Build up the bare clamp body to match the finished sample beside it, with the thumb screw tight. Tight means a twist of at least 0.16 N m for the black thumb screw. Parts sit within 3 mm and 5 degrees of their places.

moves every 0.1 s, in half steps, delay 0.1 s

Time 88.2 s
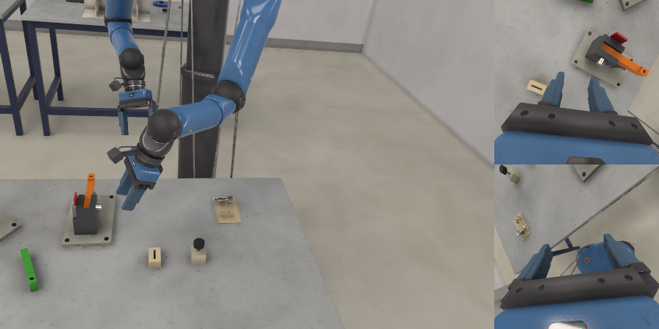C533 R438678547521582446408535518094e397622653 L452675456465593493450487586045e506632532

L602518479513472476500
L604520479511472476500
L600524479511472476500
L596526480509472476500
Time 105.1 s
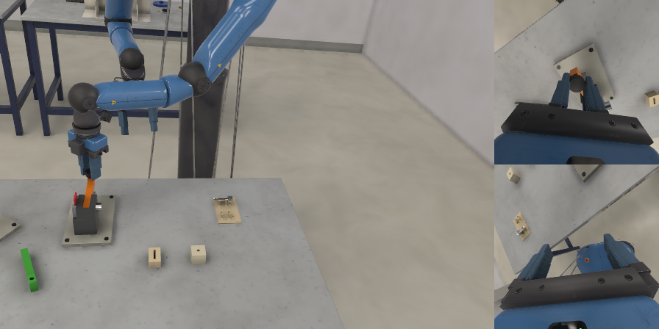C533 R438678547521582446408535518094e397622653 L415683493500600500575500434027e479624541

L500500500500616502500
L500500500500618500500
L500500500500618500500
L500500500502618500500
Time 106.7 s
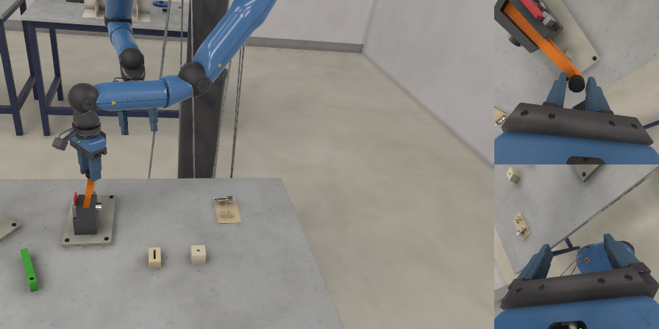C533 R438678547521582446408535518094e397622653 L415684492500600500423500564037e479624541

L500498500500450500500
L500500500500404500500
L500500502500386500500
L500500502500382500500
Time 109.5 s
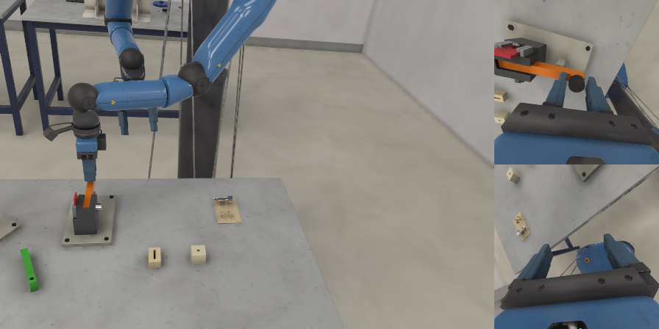C533 R438678547521582446408535519094e397622653 L415683493500600500461500592037e479624541

L502500500
hold
L500500500500500500481
hold
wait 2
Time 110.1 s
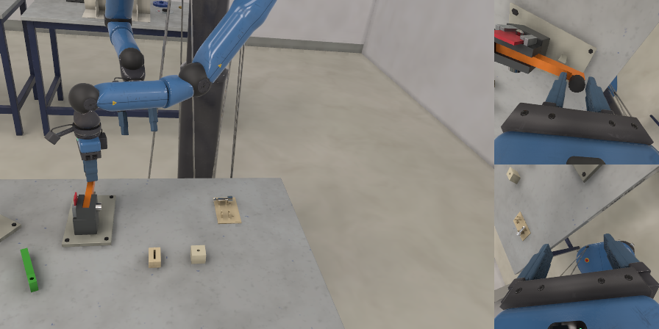C533 R438678547521582446408535519094e397622653 L415684492499600500457500590037e479625541

hold
hold
L500498500500508500500
L500498500500550498500
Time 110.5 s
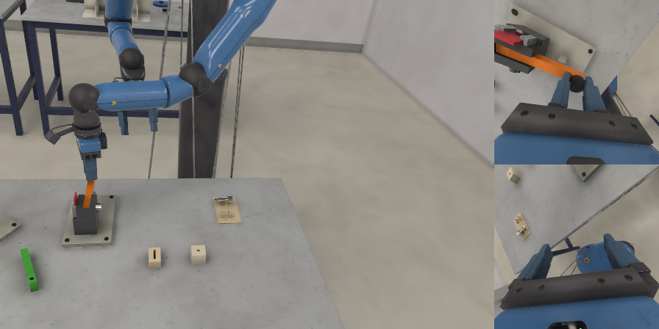C533 R438678547521582446408535519094e397622653 L415684493499600500460500591027e479625541

L500498500500594500500
L500498500500614500500
L502498500498618500500
L500498500498618500500
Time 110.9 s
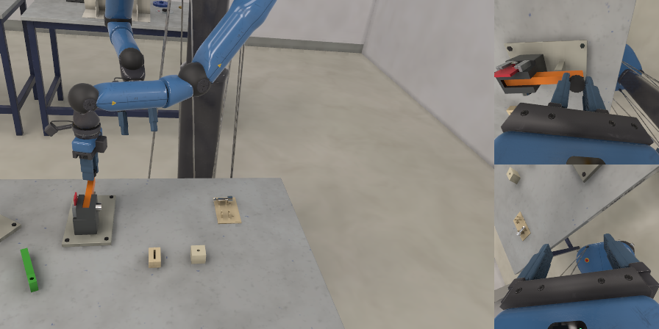C533 R438678547521582446408535519094e397622653 L415684493500600501527500596027e479625541

L500498500498618500500
L500498498498618500500
L500498498498618500500
L500498498498618500500
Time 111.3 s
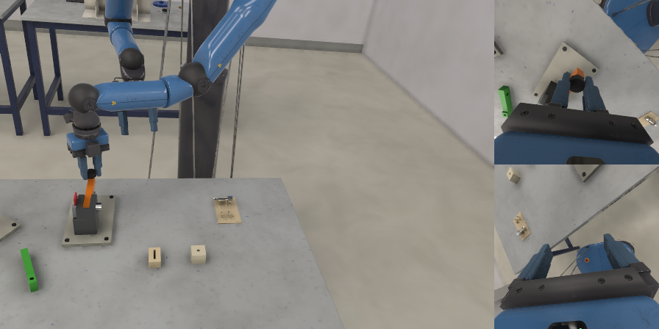C533 R438678547521582446408535518094e397622653 L415684493500600501592500539027e479624541

L500498498498618500500
L500498498498618500500
L498498498498618502500
L498498498500618502500
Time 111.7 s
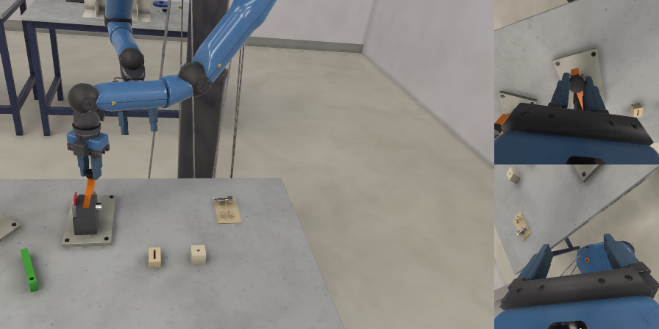C533 R438678547521582446408535518094e397622653 L416684493500600500588500452027e479625541

L500500498500618500500
L500500500500618500500
L500500500500618502500
L500500500500618502500
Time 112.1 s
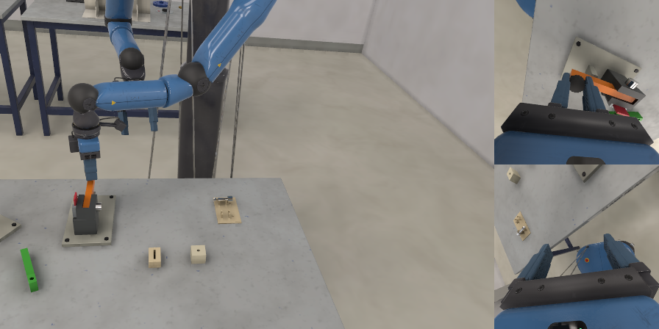C533 R438678547521582446408535518094e397622653 L415684493500600500517500402027e479624541

L500500500500616502500
L500500500500618500500
L500500500500618500500
L500500500502618500500
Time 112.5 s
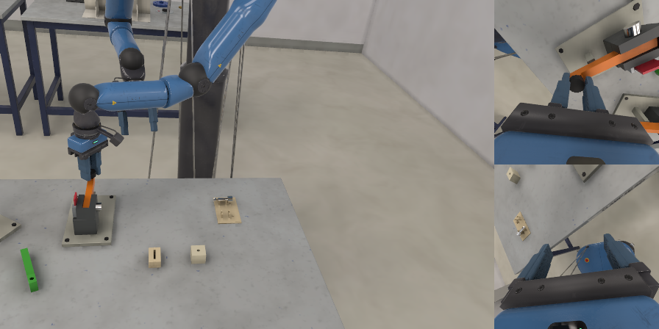C533 R438678547521582446408535518094e397622653 L415684492500600500426500433027e479625541

L500500500502618500500
L500498500500618500500
L500500500500618502500
L500500500500618500500
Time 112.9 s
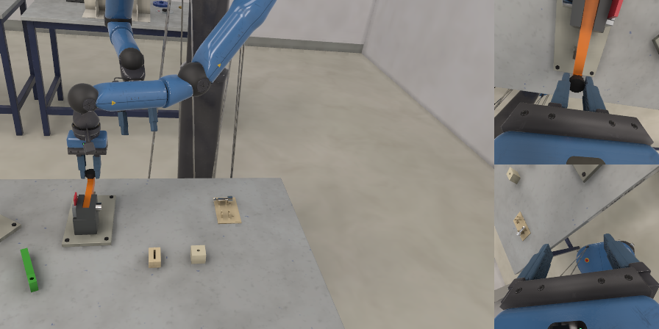C533 R438678547521582446408535519094e397622653 L415684492500600500400500505027e479624541

L500498502500610500510
L500498500500568500500
L500498500500524500500
hold
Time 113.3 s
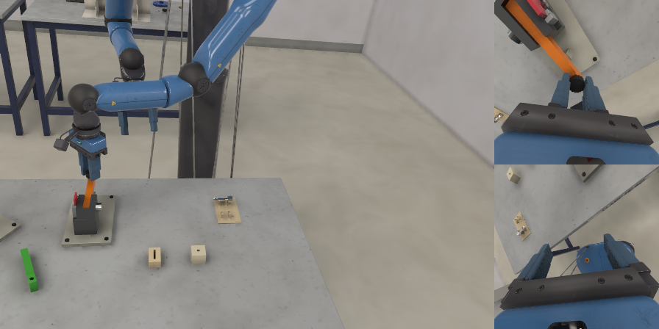C533 R438678547521582446408535519094e397622653 L415684493500600500423500563027e479624541

hold
hold
L500500500500492500500
L500500500500450500500
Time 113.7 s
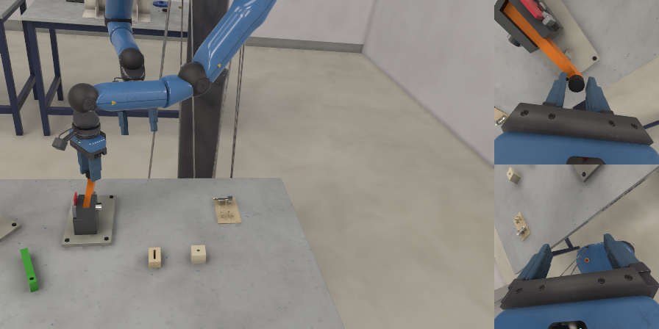C533 R438678547521582446408535518094e397622653 L415684493500600500421500562037e479624541

L500500500500406500500
L502500500500386500500
L502500500500382500500
L500500502500382500500
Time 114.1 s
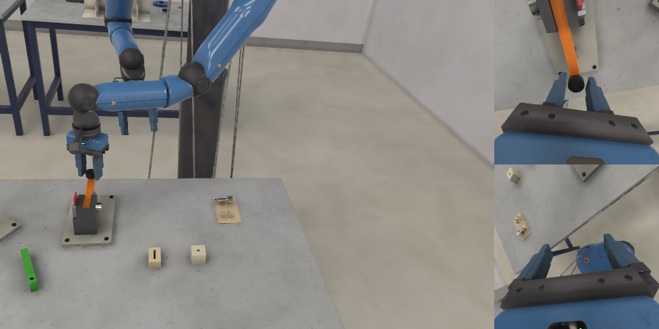C533 R438678547521582446408535519094e397622653 L415684492500600500401500487037e479625541

L500500502502382500500
L500500500502382500500
L500500498500382500500
L500500500500382500500
